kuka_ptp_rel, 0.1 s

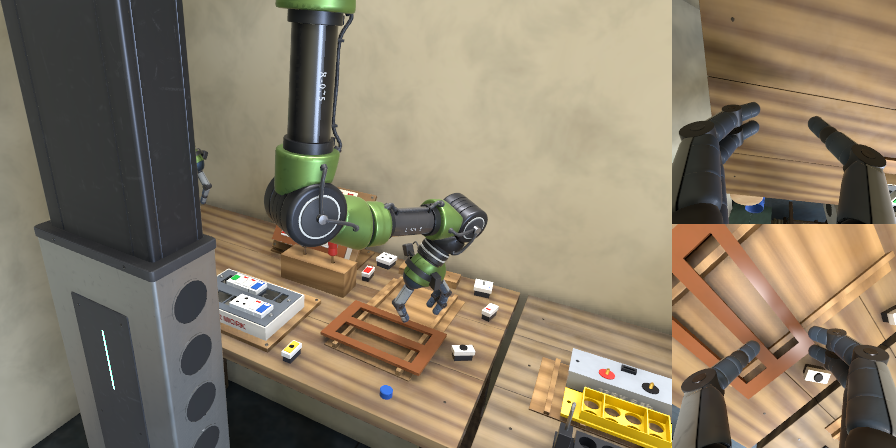R joints 31 -11 94 12 -114 3, 330 -317 83, 21 6 -98, 80 -58 14, 53, tips 0 -36 145, 12 35 146, -12 35 147. L joints 40 20 63 33 -105 58, 471 470 123, 0 0 -100, 9 -100 0, 53, tips 0 36 146, 12 -34 146, -12 -35 147. Torso joints 825. Base. Camera -527 -574 676, 80 44 -41, 49 -87 3

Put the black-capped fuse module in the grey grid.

R: PTP_REL {A1 4.52, A2 1.85, A3 -3.08, A4 1.02, A5 0.91, A6 -4.09}
R: GRIP(53.1)
L: GRIP(53.1)
